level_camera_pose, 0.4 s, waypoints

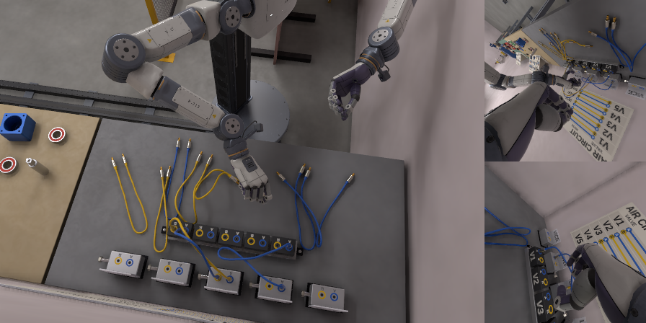R 24 1018 307, -5 85 -53, 67 -37 -65, 26, tips 16 18 108, 16 74 108, 7 43 74, -10 40 66, -21 39 60. L 268 853 492, -15 -4 -99, 86 -50 -11, 0, tips 14 -46 122, 22 -51 126, 4 -49 125, -13 -51 122, -28 -53 109. Base. Camera 1184, -1 92 38, 100 1 0
R506754327495585447567463435026t500500500i500500500m500500500r500500500l500500500 L567713373485496401586450489000t500500500i500500500m500500500r500500500l500500500 B500500500

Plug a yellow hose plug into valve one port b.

R506756334492590458541464416017t501506498i501492498l500500499 L567713373485496401586450489001t504478489i497516493m501505497r500499500
